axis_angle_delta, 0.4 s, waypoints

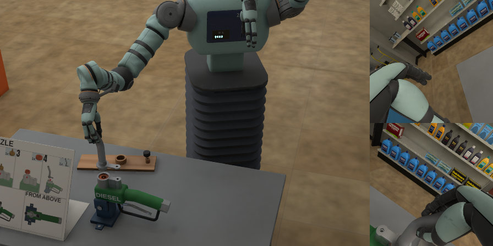R 554 -512 319, 16 21 -96, 91 -40 7, 16, tips 13 23 104, 20 50 105, 5 53 105. L 445 -24 583, 0 0 -100, -100 0 0, 81, tips 13 10 103, 18 -89 104, 3 -90 105. Base. Camera 1943 -380 1262, -83 9 -55, 11 99 -1

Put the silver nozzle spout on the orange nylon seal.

right position: 1.2 -0.2 -0.9; rotation: -0.62 -0.75 -0.25 0.4; gripper: 0.1; thumb: 0.2 1.7 -0.5; index: -0.1 -0.8 -0.2; middle: 0.0 -0.8 -0.3
left position: -0.1 0.0 0.0
base: 0.0 0.0 0.0
